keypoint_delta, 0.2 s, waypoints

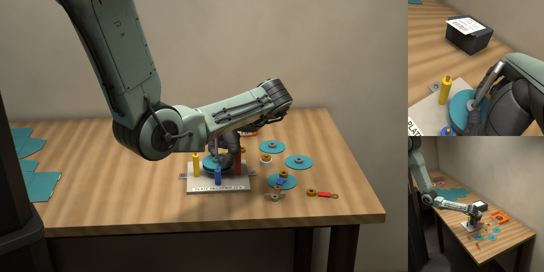R 8 635 1059, -27 96 -7, -39 -4 92, 8, tips 22 36 128, 25 73 131, 8 54 75, -14 51 67. Base. Camera 1528, -2 47 88, 100 5 0

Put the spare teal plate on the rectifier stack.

R500501500502501493497500505t500494501i500507500m500500502r500500502 B500500500
